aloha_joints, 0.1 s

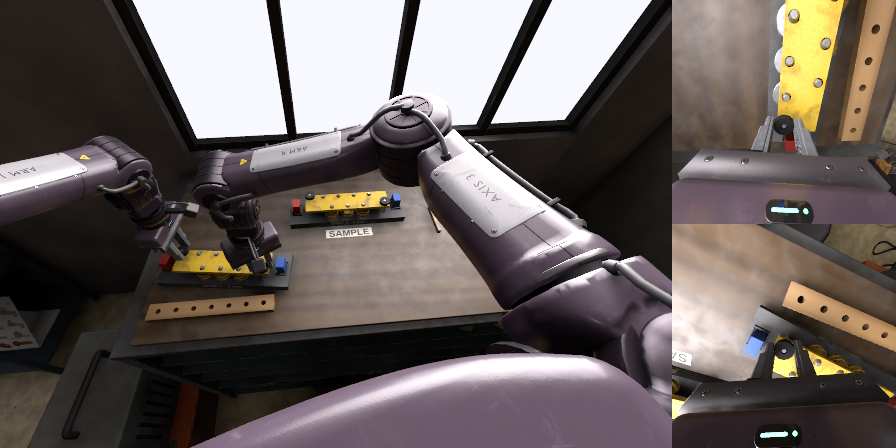R joints 91 1 -108 74 -72 6 151, 486 42 79, 0 0 -100, -22 97 0, 27. L joints 100 24 -130 67 -60 23 -155, 597 224 81, -1 -1 -100, -93 36 1, 28. Torso joints 829. Base. Camera 129 -23 653, 58 -20 -79, -32 -95 0
[1.751, 0.412, -2.267, 1.166, -1.044, 0.394, -2.705, 0.25, 1.589, 0.013, -1.894, 1.296, -1.265, 0.096, 2.641, 0.24, 0.829, 0.000, 0.000, 0.000]

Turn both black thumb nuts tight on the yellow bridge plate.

[1.749, 0.411, -2.266, 1.161, -1.045, 0.397, -2.701, 0.39, 1.574, 0.009, -1.874, 1.278, -1.285, 0.085, 2.731, 0.38, 0.829, 0.000, 0.000, 0.000]
